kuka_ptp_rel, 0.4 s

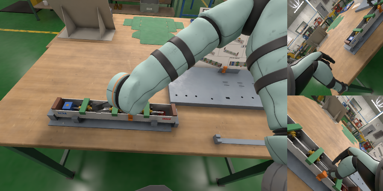R joints 116 47 -102 129 96 -100 162, 423 -83 75, 0 0 -100, 94 -34 0, 10, tips 13 23 105, 13 54 105, 5 37 62. L joints 55 113 -50 128 111 -47 25, 422 339 132, 0 0 -100, -91 42 0, 48, tips 13 2 104, 12 -80 105, 5 -36 62. Torso joints 227. Base. Head -18 42. Camera 147 -24 462, 60 -23 -76, -30 -95 5

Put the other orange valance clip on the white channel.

R: PTP_REL {A1 -0.07, A2 1.61, A3 0.04, A4 0.63, A5 -0.31, A6 0.21, A7 -1.03}
R: GRIP(8.5)
R: SET_index({index_x -0.5, index_y 1.4, index_z 0.0})
L: PTP_REL {A1 0.01, A2 0.06, A3 0.02, A4 0.10, A5 -0.06, A6 0.01, A7 0.10}
L: GRIP(47.3)
